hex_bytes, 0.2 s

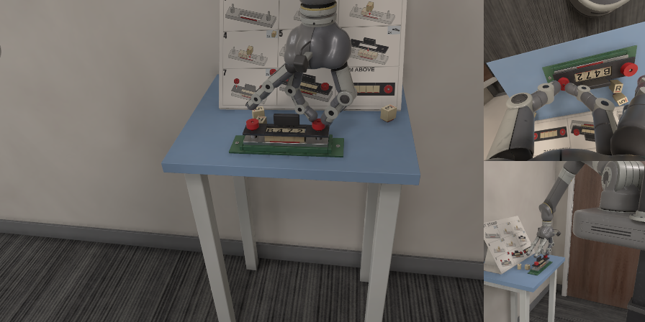R 104 397 704, -1 100 0, -88 -1 48, 7, tips 0 -19 176, 30 126 155, 0 11 175, -30 126 155. Base. Camera 477, -6 57 82, 99 11 0

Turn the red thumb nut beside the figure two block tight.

802800800809807D68F22800800800800800800800800800800800800800800800
